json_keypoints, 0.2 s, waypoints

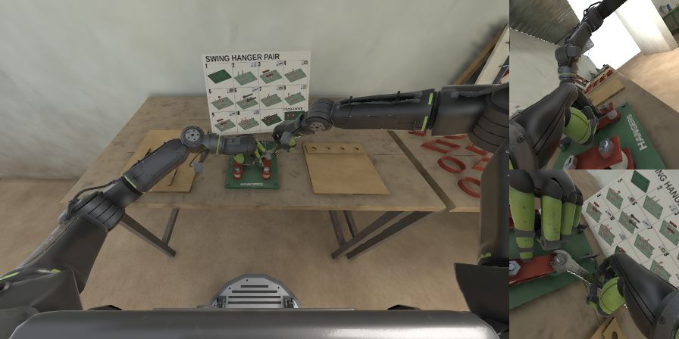R 569 -105 29, 8 -6 -99, 79 61 3, 3, tips 18 35 106, 18 61 107, 6 45 63, -10 43 56, -22 42 51. L 476 -23 45, 0 -62 -78, 1 78 -62, 0, tips 21 -44 80, 21 -46 124, 6 -44 74, -10 -40 66, -23 -39 60. Base. Head 0 50. Camera 99 0 463, 64 0 -77, 0 -100 0
{"right": {"points": [559.7, -98.1, 148.2, 560.4, -112.2, 28.5, 578.5, -98.1, 29.2], "thumb": [17.8, 35.1, 105.7], "index": [18.1, 61.0, 106.8], "middle": [6.2, 45.1, 62.5], "ring": [-9.8, 43.3, 55.8], "little": [-21.8, 41.5, 50.9]}, "left": {"points": [476.1, 52.0, 138.5, 476.6, -15.0, 38.4, 476.4, -30.6, 50.8], "thumb": [21.4, -44.0, 80.4], "index": [20.6, -46.3, 124.1], "middle": [6.0, -43.5, 74.4], "ring": [-10.0, -40.3, 66.1], "little": [-22.6, -38.7, 59.6]}, "base": [0.0, 0.0, 0.000], "head": [-0.001, 0.871]}

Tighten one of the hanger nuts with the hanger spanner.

{"right": {"points": [552.6, -102.6, 148.2, 552.9, -116.4, 28.6, 570.0, -105.9, 29.1], "thumb": [21.6, 55.3, 93.0], "index": [23.0, 40.1, 93.0], "middle": [6.2, 44.4, 63.1], "ring": [-9.9, 43.4, 55.5], "little": [-21.3, 41.1, 51.6]}, "left": {"points": [472.8, 52.0, 126.7, 473.3, -13.1, 25.4, 473.3, -28.9, 37.6], "thumb": [21.5, -44.3, 80.5], "index": [18.9, -35.9, 119.9], "middle": [6.0, -42.8, 74.4], "ring": [-10.0, -40.3, 66.0], "little": [-21.6, -38.0, 59.9]}, "base": [0.2, 0.1, 0.000]}
